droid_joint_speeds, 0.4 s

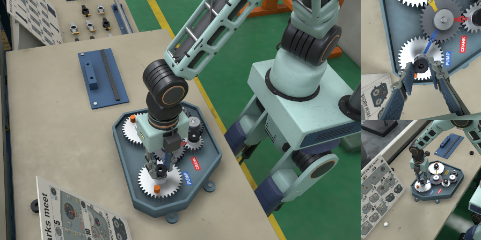R joints -26 26 -14 117 9 38 -93, 442 106 104, 0 -1 -100, -98 -19 0, 31. Torso joints 404. Base. Camera 605 551 828, -27 -60 -75, -94 34 7

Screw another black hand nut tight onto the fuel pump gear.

[0.02, 0.05, 0.02, 0.00, 0.02, -0.06, -0.01, 0.87, 0.000, 0.000, 0.000, 0.000]
